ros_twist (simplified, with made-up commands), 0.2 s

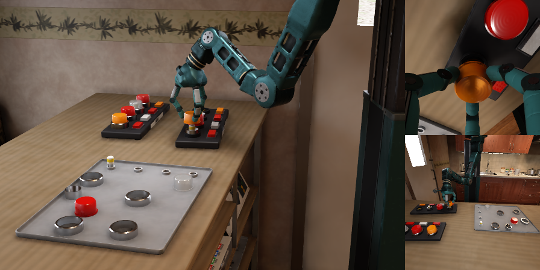R 401 -317 935, 1 0 -100, -98 17 0, 42, tips 0 -27 152, 25 14 152, -28 16 152. Base. Camera 390 1317 1405, -1 -95 -31, -100 2 -1

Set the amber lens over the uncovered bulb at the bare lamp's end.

twist: {linear: {x: -0.001, y: -0.001, z: -0.002}, angular: {x: 0.00, y: 0.00, z: 0.00}}
gripper: {position: 0.027}
thumb: {thumb_x: 0.000, thumb_y: 0.000, thumb_z: 0.000}
index: {index_x: 0.001, index_y: 0.005, index_z: 0.004}
middle: {middle_x: 0.000, middle_y: 0.000, middle_z: 0.000}
cmd_vel: {linear: {x: 0.000, y: 0.000}, angular: {z: 0.00}}
